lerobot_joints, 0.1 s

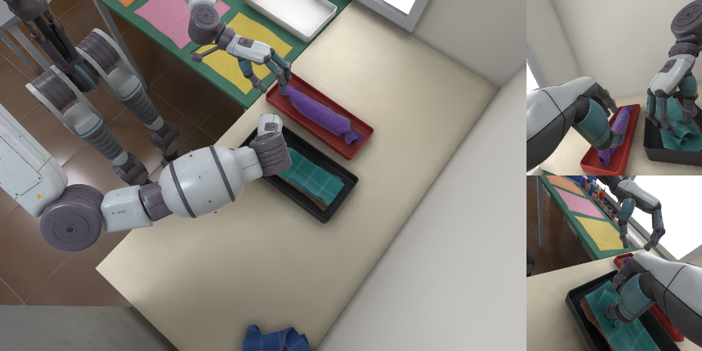R joints 54 12 -70 82 82 -73 -64, 503 200 62, -3 3 -100, -52 85 4, 35, tips 21 30 153, 30 86 154, 5 86 154. L joints -26 55 -17 136 -43 -59 104, 418 329 134, 59 0 -81, -73 -41 -54, 44, tips 22 -26 153, 30 -90 155, 6 -91 154. Torso joints 569. Base. Camera 784 -165 1047, -22 27 -94, 78 63 0
{"right_j1.pos": 53.9, "right_j2.pos": 11.5, "right_j3.pos": -70.0, "right_j4.pos": 82.5, "right_j5.pos": 82.4, "right_j6.pos": -73.1, "right_j7.pos": -63.5, "right_grip.pos": 30, "right_thumb_x.pos": 21.3, "right_thumb_y.pos": 30.4, "right_thumb_z.pos": 153.3, "right_index_x.pos": 30.0, "right_index_y.pos": 85.9, "right_index_z.pos": 154.2, "right_middle_x.pos": 5.5, "right_middle_y.pos": 86.2, "right_middle_z.pos": 154.4, "left_j1.pos": -25.9, "left_j2.pos": 54.7, "left_j3.pos": -17.2, "left_j4.pos": 135.9, "left_j5.pos": -43.0, "left_j6.pos": -59.5, "left_j7.pos": 104.1, "left_grip.pos": 37, "left_thumb_x.pos": 21.7, "left_thumb_y.pos": -25.8, "left_thumb_z.pos": 152.7, "left_index_x.pos": 30.1, "left_index_y.pos": -90.4, "left_index_z.pos": 154.6, "left_middle_x.pos": 5.7, "left_middle_y.pos": -90.9, "left_middle_z.pos": 154.4, "t1.pos": 569.2, "forward.pos": 0.0, "left.pos": 0.0, "turn_left.pos": 0.0}

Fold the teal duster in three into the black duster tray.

{"right_j1.pos": 53.4, "right_j2.pos": 11.4, "right_j3.pos": -70.1, "right_j4.pos": 81.7, "right_j5.pos": 82.1, "right_j6.pos": -72.6, "right_j7.pos": -64.2, "right_grip.pos": 30, "right_thumb_x.pos": 21.4, "right_thumb_y.pos": 30.0, "right_thumb_z.pos": 153.4, "right_index_x.pos": 30.0, "right_index_y.pos": 85.3, "right_index_z.pos": 154.4, "right_middle_x.pos": 5.5, "right_middle_y.pos": 85.2, "right_middle_z.pos": 154.4, "left_j1.pos": -25.9, "left_j2.pos": 54.8, "left_j3.pos": -17.2, "left_j4.pos": 135.9, "left_j5.pos": -43.0, "left_j6.pos": -59.4, "left_j7.pos": 104.2, "left_grip.pos": 37, "left_thumb_x.pos": 21.8, "left_thumb_y.pos": -25.6, "left_thumb_z.pos": 152.7, "left_index_x.pos": 30.1, "left_index_y.pos": -90.0, "left_index_z.pos": 154.5, "left_middle_x.pos": 5.8, "left_middle_y.pos": -90.9, "left_middle_z.pos": 154.3, "t1.pos": 569.2, "forward.pos": 0.0, "left.pos": 0.1, "turn_left.pos": 0.0}
